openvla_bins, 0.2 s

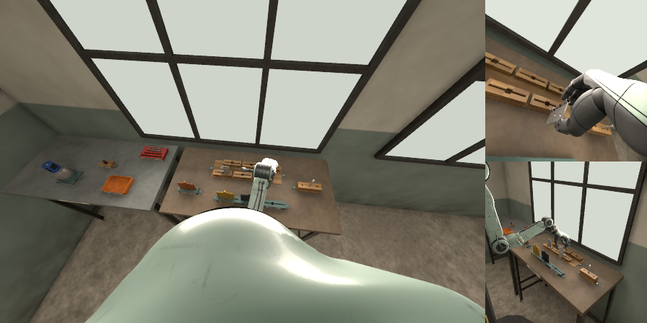R 127 76 917, 5 58 82, 40 -76 51, 47, tips 20 23 148, 31 89 150, 8 88 149, -13 51 69. Base. Camera 1795, 0 -56 -83

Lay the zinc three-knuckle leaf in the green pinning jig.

133 142 119 128 158 174 70 128 128 128 128 128 128 128 128 128 128 128 128 128 128 128
